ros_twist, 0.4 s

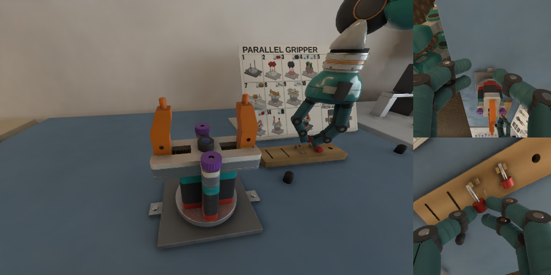R 456 -312 70, 0 0 -100, -44 -90 0, 6, tips 0 -14 145, 12 12 147, -12 6 146. L 342 253 224, 0 -31 -95, 100 -7 2, 26, tips 0 22 145, 12 -21 146, -12 -21 146. Base. Head -9 30. Camera 197 -15 249, 85 -14 -51, -16 -99 0

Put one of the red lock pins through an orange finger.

right_twist: {linear: {x: -0.016, y: 0.014, z: 0.154}, angular: {x: 0.00, y: 0.02, z: 0.00}}
right_gripper: {position: 0.000}
right_thumb: {thumb_x: 0.000, thumb_y: 0.000, thumb_z: 0.000}
right_index: {index_x: 0.000, index_y: 0.000, index_z: 0.000}
right_middle: {middle_x: 0.000, middle_y: 0.000, middle_z: 0.000}
left_twist: {linear: {x: 0.000, y: 0.000, z: 0.000}, angular: {x: 0.00, y: 0.00, z: 0.00}}
left_gripper: {position: 0.025}
left_thumb: {thumb_x: 0.000, thumb_y: 0.000, thumb_z: 0.000}
left_index: {index_x: 0.000, index_y: 0.000, index_z: 0.000}
left_middle: {middle_x: 0.000, middle_y: 0.000, middle_z: 0.000}
cmd_vel: {linear: {x: 0.000, y: 0.000}, angular: {z: 0.000}}
head: {pan: 0.00, tilt: 0.00}
